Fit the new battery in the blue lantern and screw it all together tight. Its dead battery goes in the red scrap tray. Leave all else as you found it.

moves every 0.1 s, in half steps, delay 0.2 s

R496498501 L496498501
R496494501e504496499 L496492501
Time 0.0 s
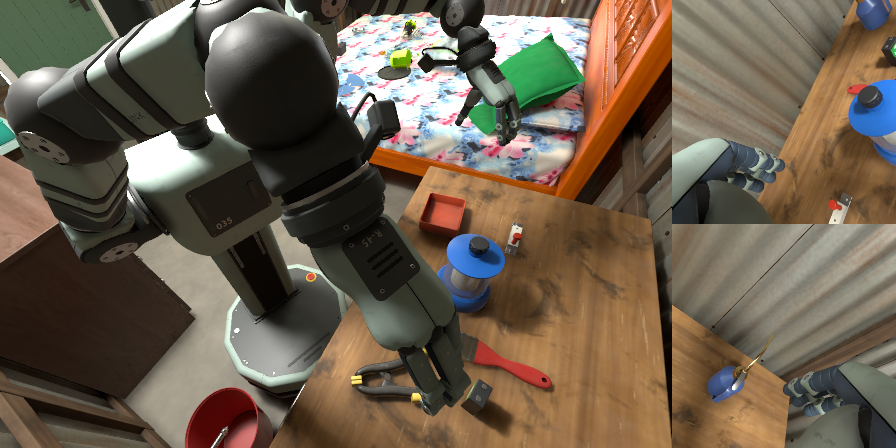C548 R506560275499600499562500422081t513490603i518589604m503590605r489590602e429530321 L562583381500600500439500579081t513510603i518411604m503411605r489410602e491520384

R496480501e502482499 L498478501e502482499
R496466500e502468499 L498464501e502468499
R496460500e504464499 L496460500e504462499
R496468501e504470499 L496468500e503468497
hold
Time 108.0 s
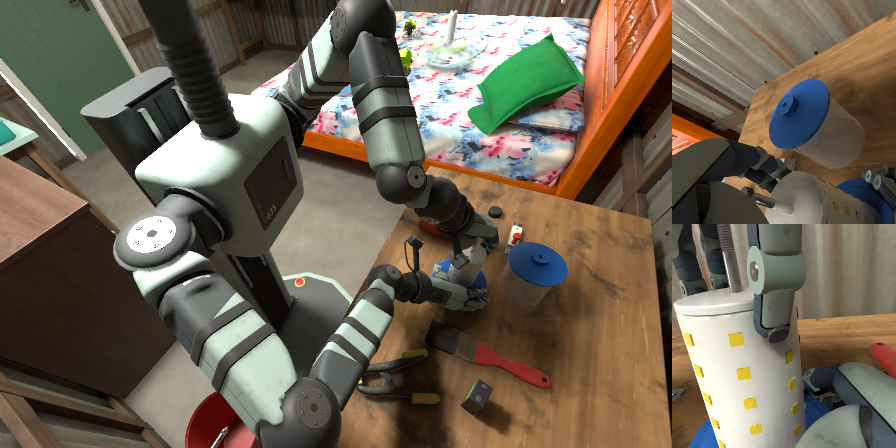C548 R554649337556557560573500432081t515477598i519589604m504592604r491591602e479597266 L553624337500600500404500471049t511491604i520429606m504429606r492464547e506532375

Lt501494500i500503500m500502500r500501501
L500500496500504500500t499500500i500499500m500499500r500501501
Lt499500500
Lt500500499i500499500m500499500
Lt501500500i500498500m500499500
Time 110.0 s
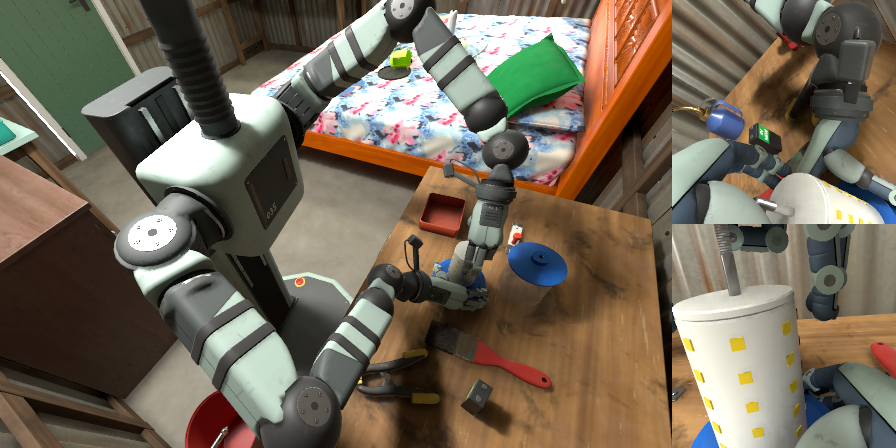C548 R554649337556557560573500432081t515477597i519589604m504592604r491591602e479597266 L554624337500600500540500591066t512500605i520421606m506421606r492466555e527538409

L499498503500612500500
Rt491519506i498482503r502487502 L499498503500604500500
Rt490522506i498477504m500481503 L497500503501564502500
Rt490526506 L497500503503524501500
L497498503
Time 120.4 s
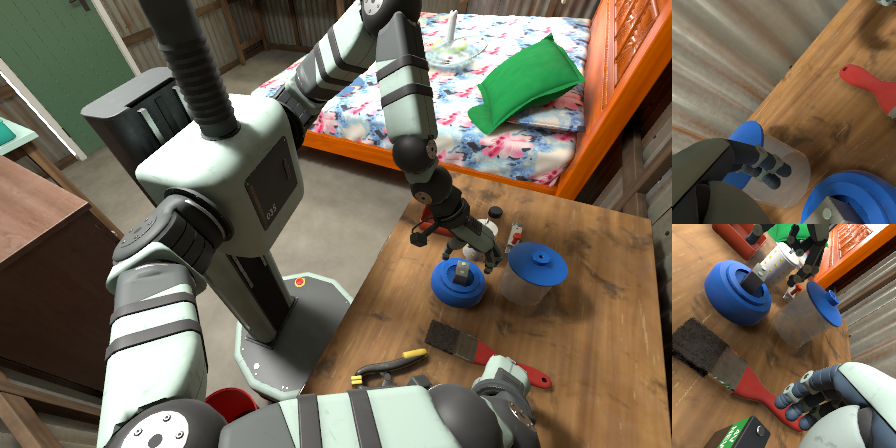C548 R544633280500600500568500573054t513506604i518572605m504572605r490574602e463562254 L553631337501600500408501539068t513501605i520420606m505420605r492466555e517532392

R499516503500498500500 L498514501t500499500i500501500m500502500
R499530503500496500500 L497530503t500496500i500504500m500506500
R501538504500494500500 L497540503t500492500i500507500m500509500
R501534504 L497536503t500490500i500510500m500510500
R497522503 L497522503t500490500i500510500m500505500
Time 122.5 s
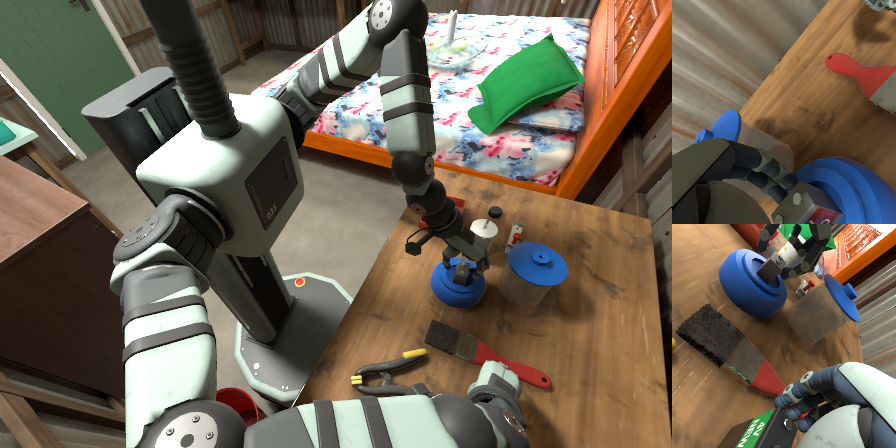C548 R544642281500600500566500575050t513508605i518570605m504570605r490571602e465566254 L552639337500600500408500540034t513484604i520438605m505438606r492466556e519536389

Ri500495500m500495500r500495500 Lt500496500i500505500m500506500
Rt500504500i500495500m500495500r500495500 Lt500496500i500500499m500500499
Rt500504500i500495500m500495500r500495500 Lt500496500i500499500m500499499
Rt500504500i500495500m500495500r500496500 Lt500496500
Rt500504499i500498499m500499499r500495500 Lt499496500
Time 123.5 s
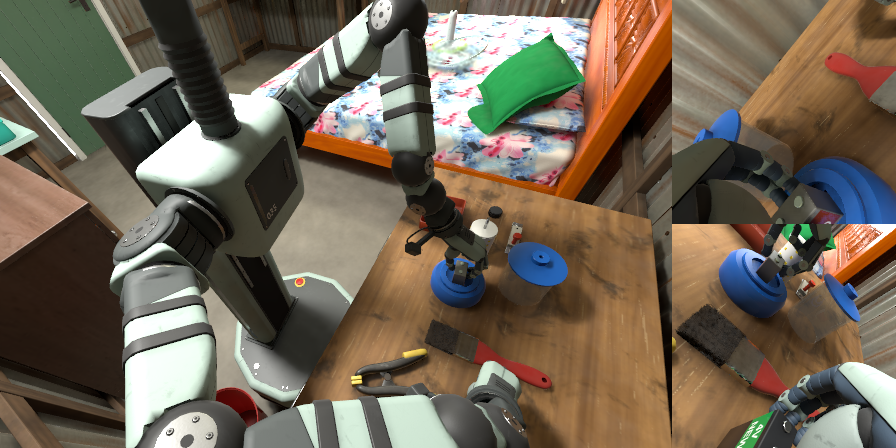C548 R544642281500600500566500575034t513515604i518561605m504561605r490557602e465566254 L552639337500600500408500540022t513476605i520442606m505441605r492466556e519536389

R501460515500496500500t502521495r500498500 L499474503t502481493r500500498
R504442541500492500500 L499458503i498511497r500500498
R507438578500486500500e521472522 L499444503r500500498
R509446605498484501500e534480530 L499428513500510500500
R512456619500484500500 L502410533500526500500r500500498
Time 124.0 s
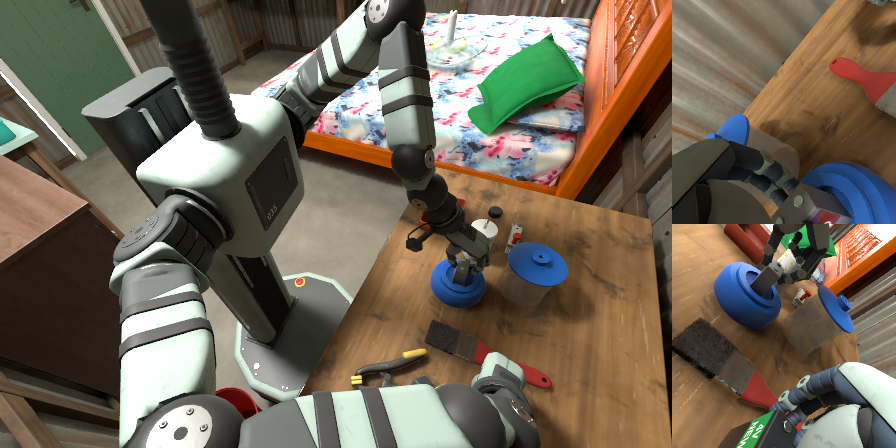C548 R544637283500600500564500577033t513516605i518561605m503561605r490555602e466562255 L552636337500600500408500540019t513474604i520443605m506443605r492466552e518533391

R514464625500484500500 L505412560499542503500e494464634
R513470627499482498500 L507434589499554503500
R515478627499482498500 L508464610499560503500r500499498
R513484623500484500500 L509486616501562502500
R509498605500484500500 L510504615501560502500
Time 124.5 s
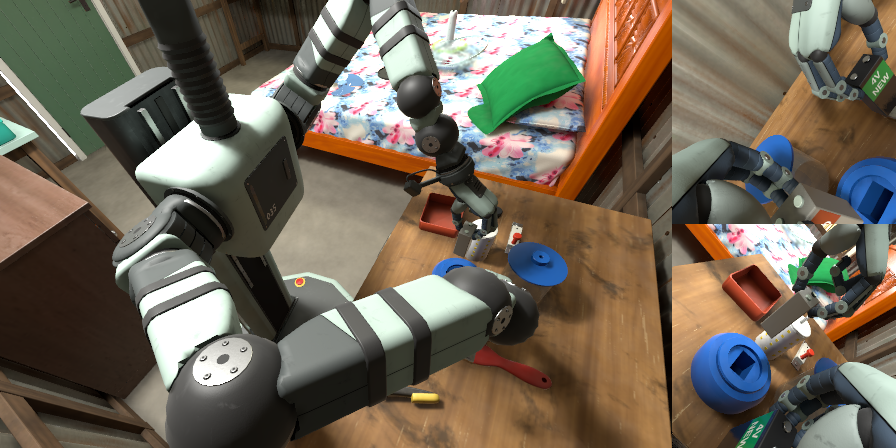C548 R548625314500600500551500586033t513515605i518561605m503561605r490554602e476557265 L553615349500600500423500563019t513474604i520443605m506443605r492466549e514524418

R506512579502484499500 L510518614500560500500
R502518546502490499500 L510532607500558500500r500499499
R501510519 L509544595500556500500
L507552572500548500500
L501554544500536500500
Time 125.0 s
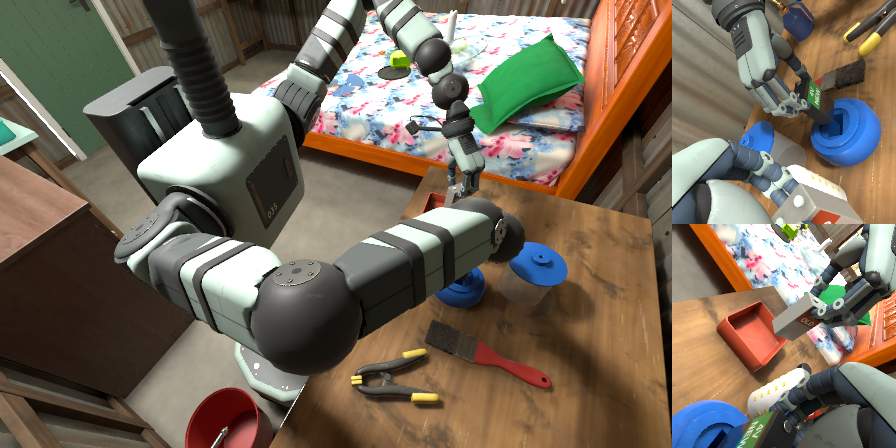C548 R551625338500600500539500592033t513516605i518561605m503561605r490554602e487557279 L556616377500600500461500592019t513474604i520443605m506443605r492465548e512535453

L499540522500522500500
L498518507502510499500
R496496500
hold
L496496500500500500500
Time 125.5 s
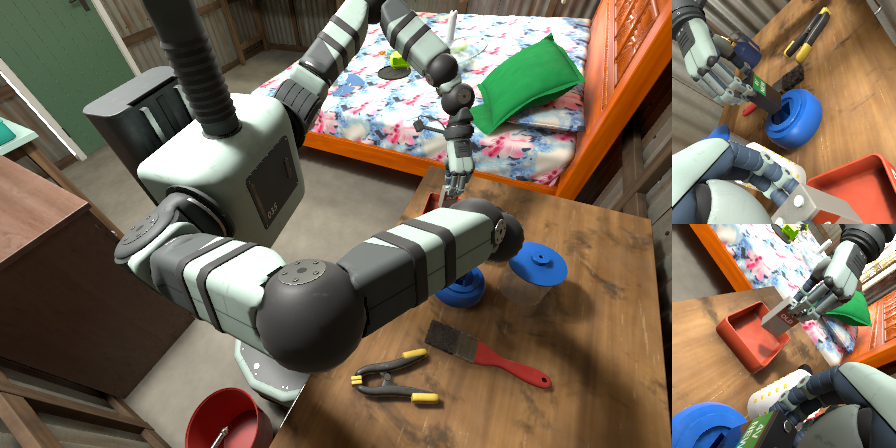C548 R551626339500600500539500592033t513515605i518561605m503561605r490554602e487557279 L559629391500600500494500600019t513474604i520443605m506443605r492464547e515542457

hold
hold
hold
hold
R496498495 L497496497
L496496495
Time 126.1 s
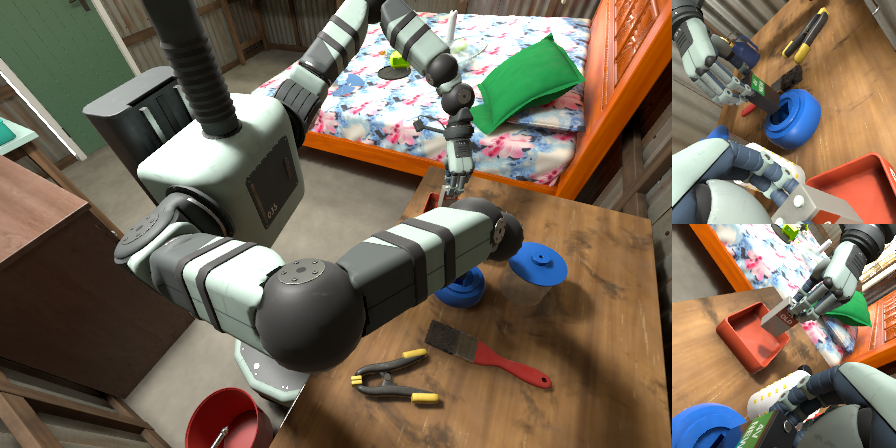C548 R551626339500600500539500592033t513515605i518561605m503561605r490554602e487557279 L558628391500600500494500600019t513474604i520443605m506443605r492464547e515542457

R497496497
hold
hold
R501516502 L496526500
R503532503e513526506 L493552498
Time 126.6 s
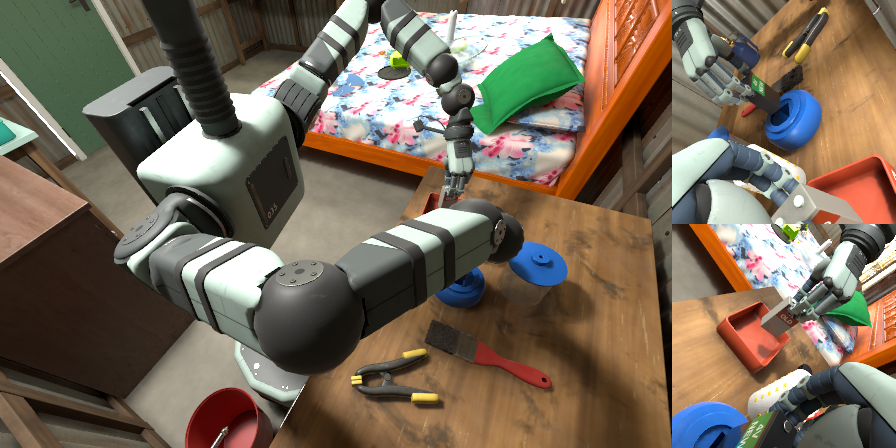C548 R551626339500600500539500592033t513515605i518561605m503561605r490554602e487557279 L558628390500600500494500600019t513474604i520443605m506443605r492464547e515542457

R503536503e512530504 L495554498
R500528500 L497538499
R496516500 L497518499
L496504500
hold
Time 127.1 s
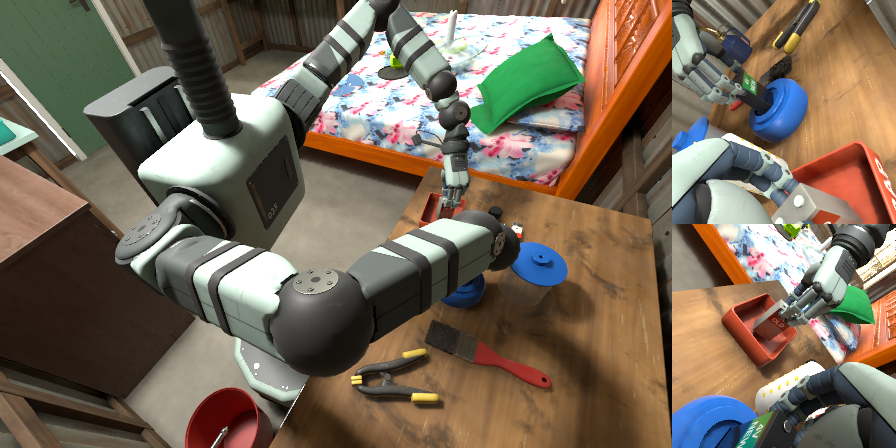C548 R552633339500600500539500592033t513515605i518561605m503561605r490554602e489561279 L558639390500600500494500600019t513474604i520443605m506443605r492464547e519546455

hold
R499524498
R497546499
R497536499
hold
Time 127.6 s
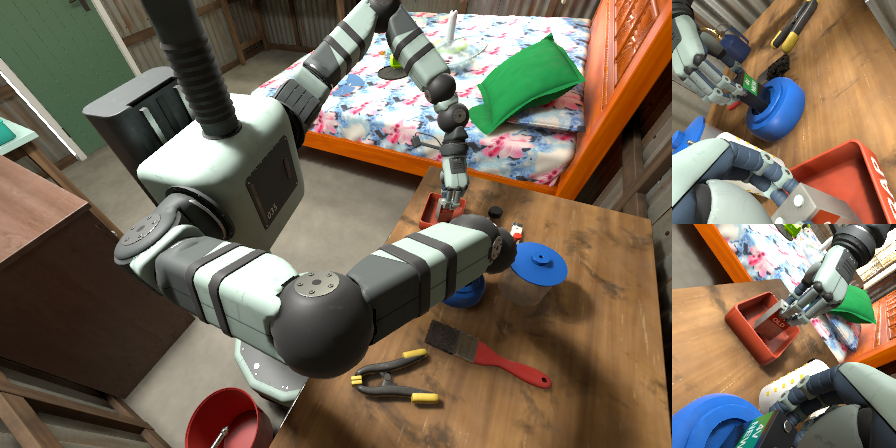C548 R552635339500600500539500592033t513515605i518561605m503561605r490554602e490563279 L558639390500600500494500600019t513474604i520443605m506443605r492464547e520547455

hold
hold
R497500499500504500500t501511498i500493499m500496499 L497500499500498500500t501490497i500505499m499505498
Rt500499500i500499500m500499500 L497500499500496500500t501500500i500501500m500501500
R497498499500504500500i500501500m500501500r500501500 Lt500501500i500499500m500499500
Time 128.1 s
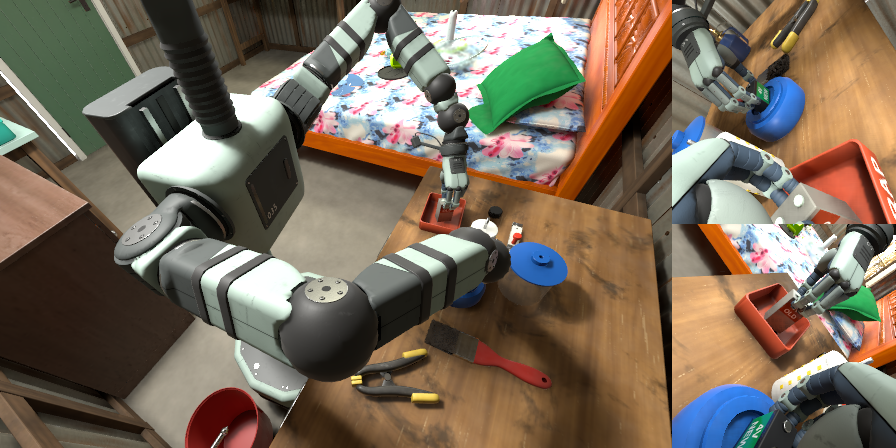C548 R552640339500600500539500592033t513515605i518561605m503561605r490554602e490565280 L558639390500600500494500600019t513474604i520443605m506443605r492464547e520547455

L498494501
Rt500501500i500501500m500501500r500502500 L499468498500502500500t500500499i500499500m500499500
R497494499t500499500i500501500m500501500r500502500 L502436489500506500500t500501500i500499500m500499500e487478499
R497474499501504502500t500496500i500505500m500505500r500506500 L516416456499518498500t500505500i500495500m500495500
R497454497504512505500t500492500i500508500m500508500r500512500 L531416423500530500500t500510501i500492500m500492500r500501504
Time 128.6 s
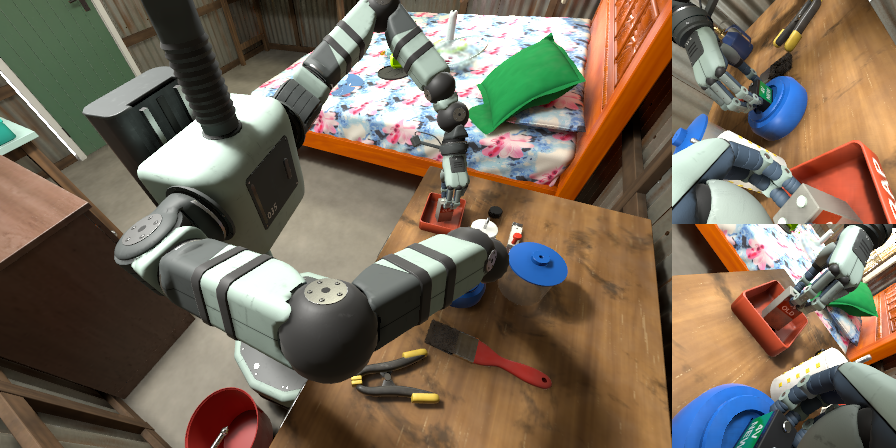C548 R552640339500600500541500591037t513513605i518562606m503563605r490555602e490565279 L558637390500600500493500600023t513476604i520441605m506441605r492464547e518546456

R495462491510536516500t500491500i500511500m500510500r500513501 L543430397502538499500t500513500i500489500m500489500r500502505
R494480485518560525500t500491500i500511500m500511500r500515501 L546448387500538500500t499514500i500489500m500489500r500502506
R491496482526574529500t500491500i500511500m500511500r500515500e477532455 L538480401500536500500t499513500i500488500m500488500r500501505
R488500479529576528500t500490500i500511500m500511500r500514499e469540445 L525506429500530500500t500511500i500491500m500490500
R483504476534578522500t500489499i500510499m500511500r500511499e462544442 L512510464i500495500m500495500
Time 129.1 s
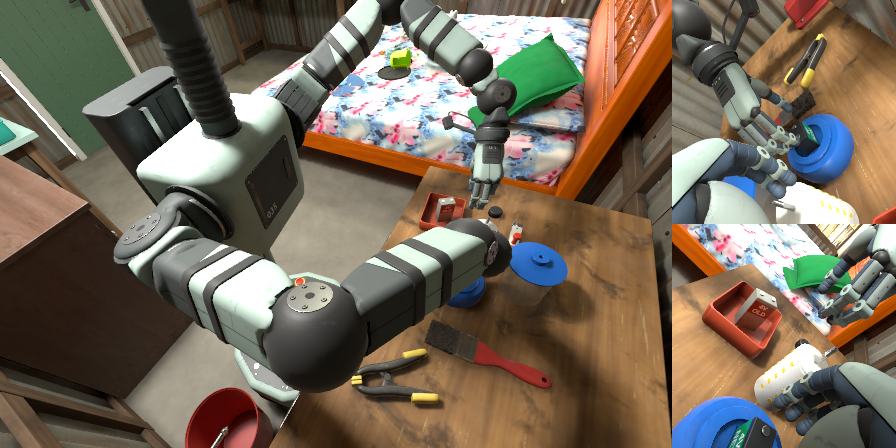C548 R551633338490599508562500578057t512504605i518574606m503574606r490571603e487563276 L566618370500600500519500598047t513489604i520430605m506430605r492466552e525539437

R481504477536578517500t500490497i500510497m500511498r500510499e455546442 L502502489497506499500i500499500
R479508478538578512500t500489495i500509495m500511496r500512497 L496498501
R479510478541578506500t499489494i500510494m500511494r500512495
R479512478540578500500t499489494i500514492m500511494r500512493
R477512479540578494500t500489493i500514491m500511493r500510493
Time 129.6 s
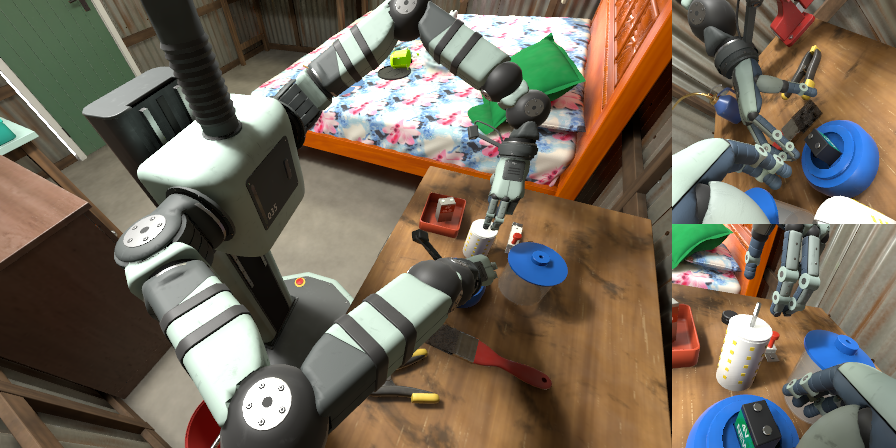C548 R547634334492588546598500518081t513488602i518589604m503591604r490591601e477574261 L570620360500600500533500594066t513500604i520421606m506421605r492466555e530543426

R479514482538576488500t501489492i500514490m500511492r500511492e464560477
R480512486535572485500t501491493i500508493m500509493r500509493e476566492
R485508493527562486500i500507493r500506495e491562499
R490506495519546487500t500498497i500505494
R496504500510526492500
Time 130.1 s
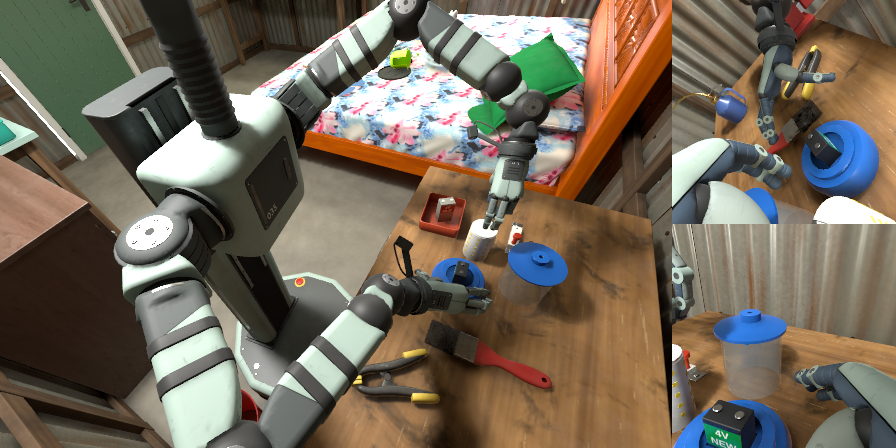C548 R544637330533568565590499456081t512472593i518604597m503606594r489606591e466589253 L570620360500600500533500594066t513500604i520421606m506421605r492466555e530543426

R497502499i500502498
hold
hold
hold
R498498501
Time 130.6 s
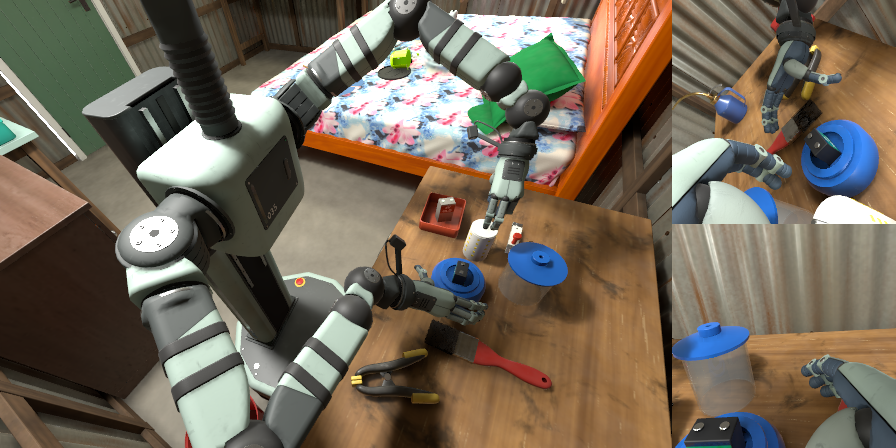C548 R543637329555558560574500432081t513469589i518610590m503610591r489611588e466596254 L570620360500600500533500594066t513500604i520421606m506421605r492466555e530543426

hold
L499500503
hold
L499498503
hold
L498498501
R503508508 L498514501
R513524519 L499540503
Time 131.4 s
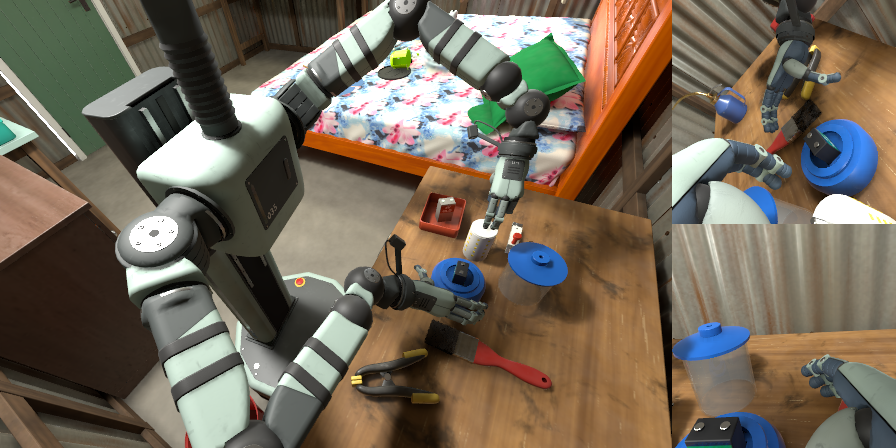C548 R543637329555558560574500432081t513469589i518610590m503610591r489611588e466596254 L570620360500600500533500594066t513500604i520421606m506421605r492466555e530543427

R522540530 L501560504
R528546536 L501568504
R529544538 L501552502
R528534535 L499524503
R520522525e521522528
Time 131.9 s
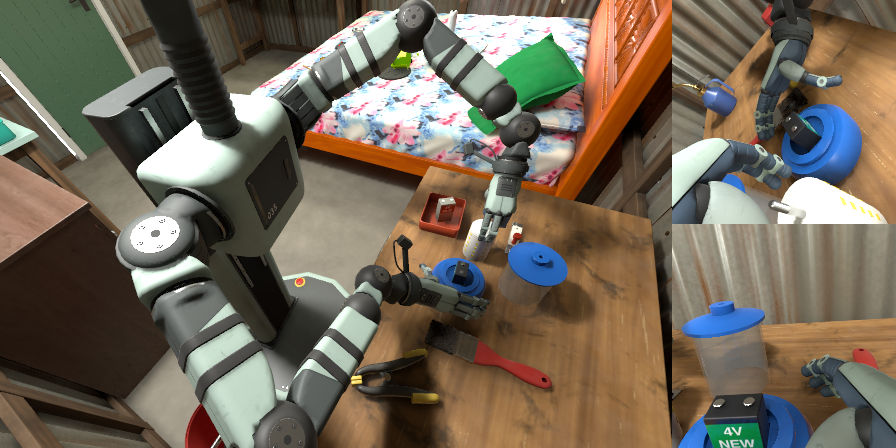C548 R549646335555558560574500432081t513469589i518610590m503610591r489611588e472599260 L571632361500600500533500594066t513500604i520421606m506421605r492466555e533548425

R507508512
hold
hold
hold
R500500500t500503504i500496503m500496503r500497503 Lt500495500i500503500m500504500
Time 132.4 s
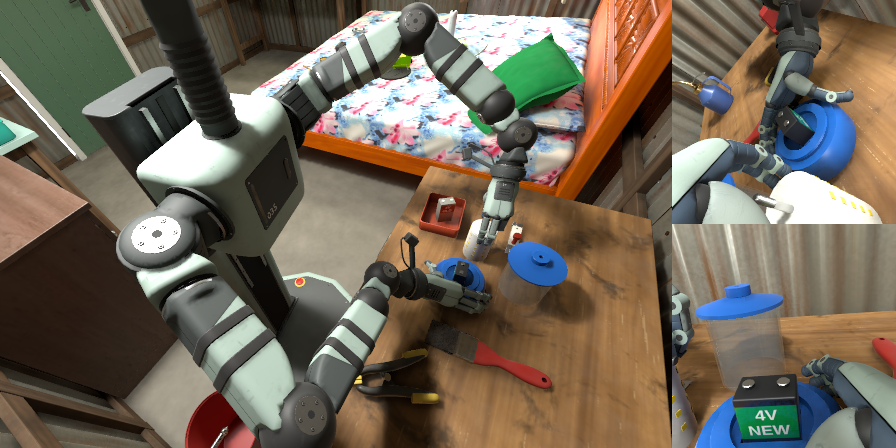C548 R552650339555558560574500432081t513469589i518610590m503610591r489611588e477603266 L571634361500600500533500594066t513500604i520421606m506421605r492466555e534550425

Rt500507507i500492506m500493506r500493506 Lt500494500i500504500m500505500
Rt500500501i500490508m500490508r500490508 Lt500494500i500504500m500505500
Rt500498498i500489508m500489508r500489508 Lt500494500i500504500m500505500
Ri500489507m500489507r500489507 Lt500495500i500504500m500505500
Ri500488506m500500499r500489506 Lt500495500i500504500m500505500
Rt500504503i500497501m500498500r500496502 Lt499500500i500499500m499500500
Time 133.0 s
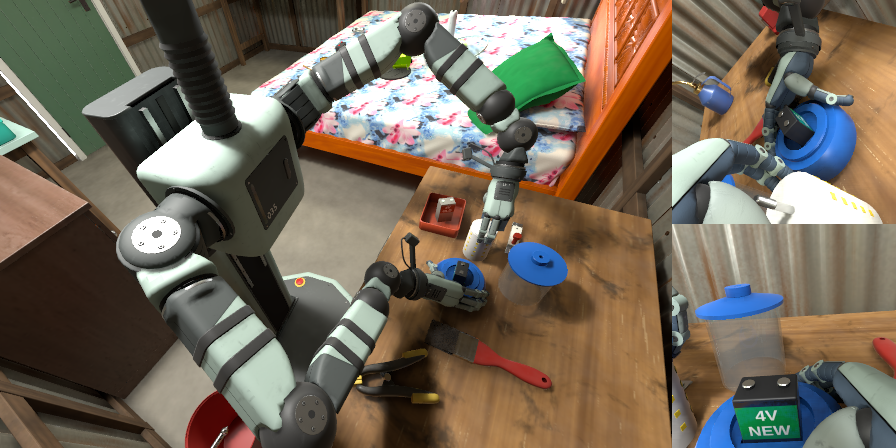C548 R552650339555558560574500432081t513471591i518600598m503602599r489601596e477603266 L571634361500600500533500594055t513493604i520426605m506426605r492466555e534550425

Rt500515509i499493502m500495500r500497501 Lt500487499i499505500m500506499r500500499
Rt500524513i499486503m500490502r500495502 Lt501473495i499512499m500512497r500500498
Rt499524511i499483504m500489502r500494502 Lt503465491i499518498m500517496
R494502502t499521508i499478506m500484504r501492502 L496482500500494500500r500500498
R496502501t498524507r501492502 L495450498500484500500t503465491i499519498m499519496r500500498
R496502501i499478505m501484504r501493502 L491426493500464500500r500500498
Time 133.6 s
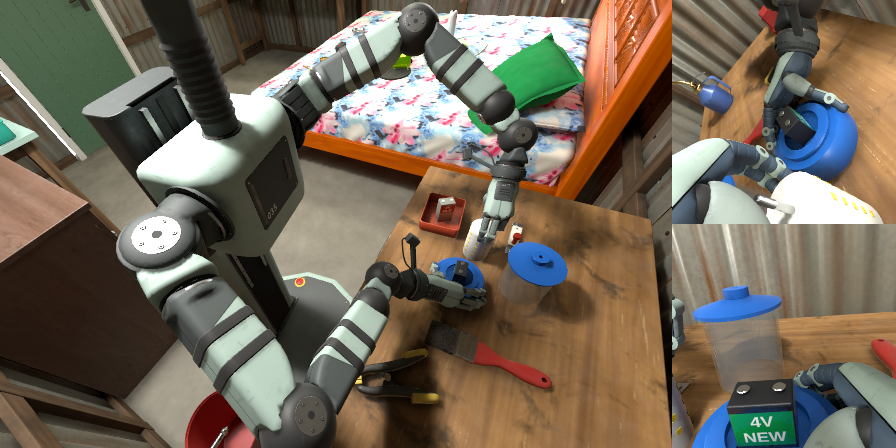C548 R553650339556558560573500432081t514479597i518594601m503597600r489595600e477603266 L571634361500600500533500594049t513490604i520428605m505428605r492466554e534550425

Rt496525507r501495502 L483420483502438499500t503466490r500500498
Rt495524507 L477432472502420499500e462454531
L473448467501412497500t503465490r500500498
Rt494524507r501493502 L472464464501410497500
L471474462499410498500
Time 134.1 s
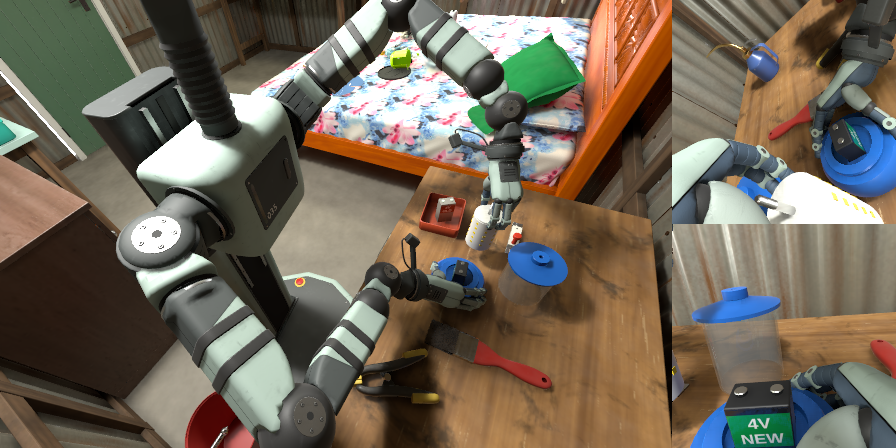C548 R553649339556557560573500432081t515479598i519592602m503596602r490594600e477603265 L568618357500600500491500600048t513490604i521429606m505429605r492466551e526539432

Rt494523507r501493502 L471482462499410498500i498518497m500518496r500499498
L471486462499410498500
R494504502t493522506m501485503r501493502 L470490460499410498500
L471494462499410498500e470482371
L474498463499410498500r500499499
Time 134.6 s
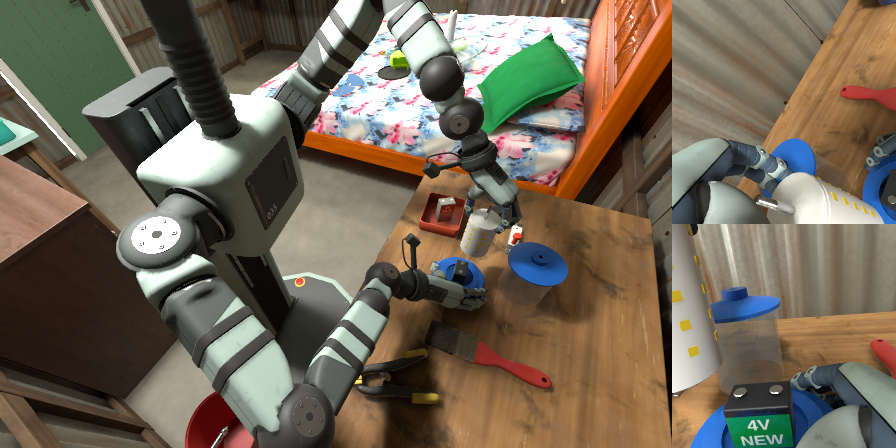C548 R553649338556557560573500432081t515478598i519591603m503595602r490593600e477603265 L561612349500600500427500568048t513490605i520429605m505429605r492466548e518527419

L475500467499412498500
Rt492521506i498479504r501492502 L478500476499422498500
L484502485500438500500
Rt492520506 L492500495500458500500
hold
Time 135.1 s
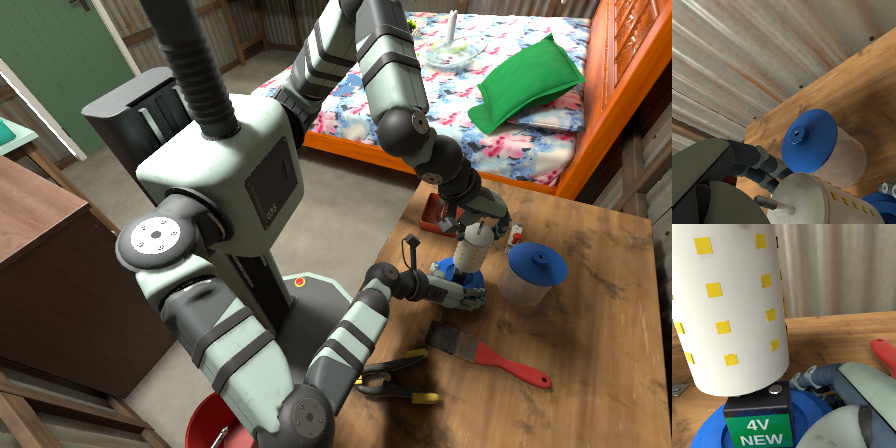C548 R553649338556557560573500432081t515478598i519591603m504595603r490593600e477603265 L554612338500600500401500489048t513490605i520429605m505429605r492464547e508526387

Rt491519505 L499498503
hold
hold
L497518503
L493538505
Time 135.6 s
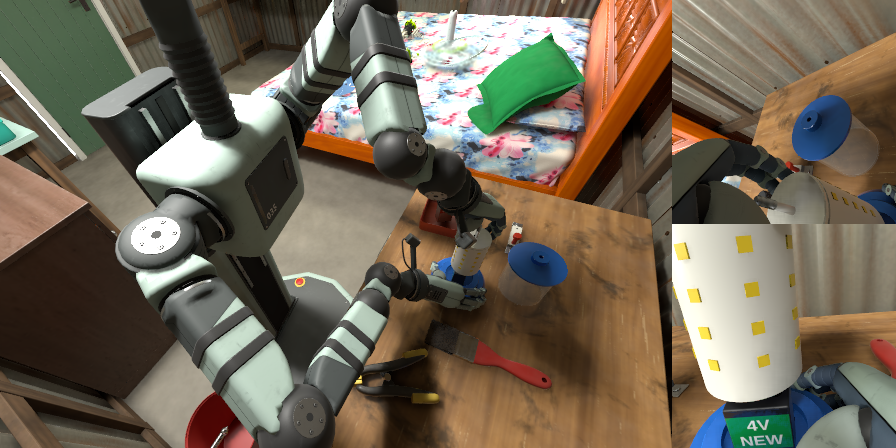C548 R553649338556557560573500432081t515478598i519591603m504595603r490593600e477603265 L553612337500600500404500471048t513490605i520429605m505429605r492464547e506529381

L495546504
Ri498478504m501484502r502491502 L497540503
L499530503
L499520503
hold
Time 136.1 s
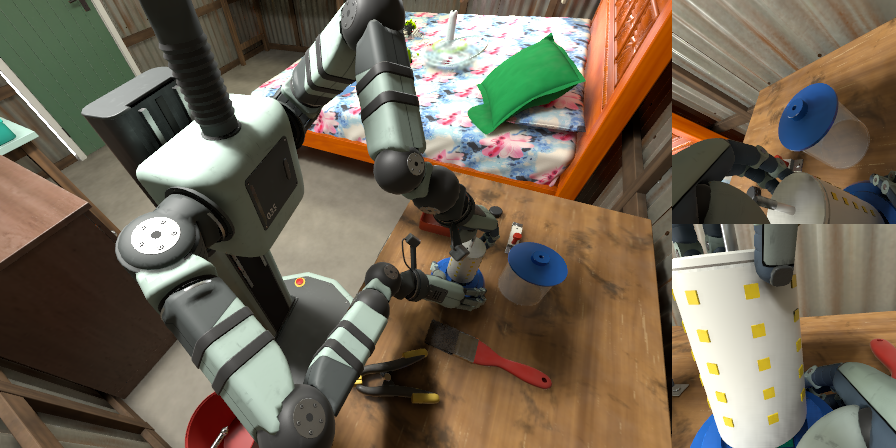C548 R553649338556557560573500432081t515478598i519591603m504595603r490593600e477603265 L552621337500600500404500471048t513490605i520429605m505429605r492464547e509532379

hold
hold
hold
L500498500500546500500t504469492i498516498m501516496r500499500
L502500499500592500500t503471494i498515499m501515497
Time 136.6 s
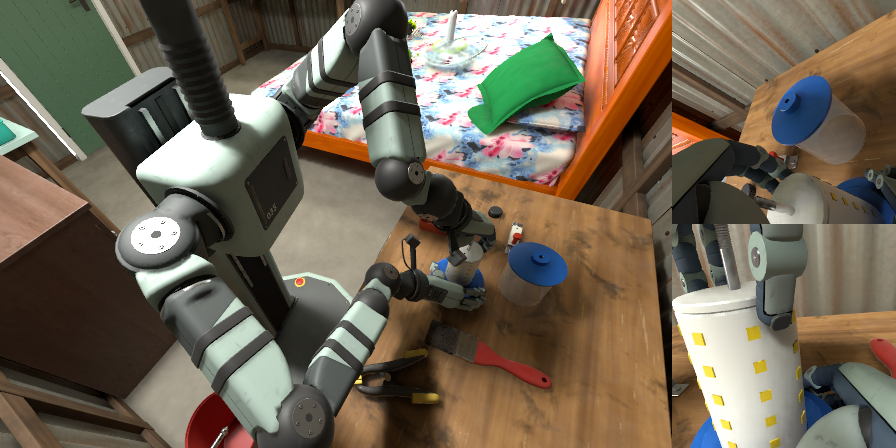C548 R552649338556557560573500432081t514478598i519591603m504595603r490593600e476603265 L552624338500600500404500471048t512490604i520429605m505429605r492464547e510534378

L501500502498612501500t504473494i499513499m501514497e543478610
Rt493518505r501490503 L501502502499614503500t504474495i499512499m500513498
L500504500499616503500t503475495m500512498
L499502498499616503500i499511499m500511498
L499504498499616503500t501476496
